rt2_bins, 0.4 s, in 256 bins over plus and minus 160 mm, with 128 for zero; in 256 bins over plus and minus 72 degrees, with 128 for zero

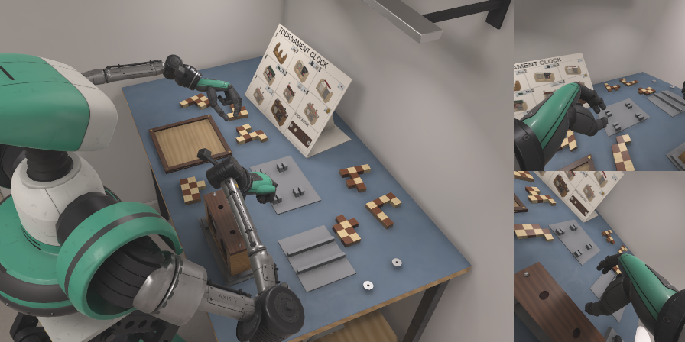R 438 -63 160, 0 1 -100, 100 0 0, 72, tips 15 3 124, 23 90 126, 6 90 125, -10 41 66, -22 39 59. L 595 221 207, -6 -63 -78, -88 40 -26, 14, tips 15 -32 124, 24 -61 126, 7 -61 125, -10 -40 66, -22 -39 59. Base. Camera -118 -687 1096, 48 53 -70, 74 -67 0

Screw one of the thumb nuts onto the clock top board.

0 133 115 126 128 128 131 92 128 134 128 128 122 128 128 121 128 128 128 128 128 128 128 128 128 128 128 128 128 218 128 128 128 128 128 128 128 128 128 128 128 128 128 128 128 128 128 128
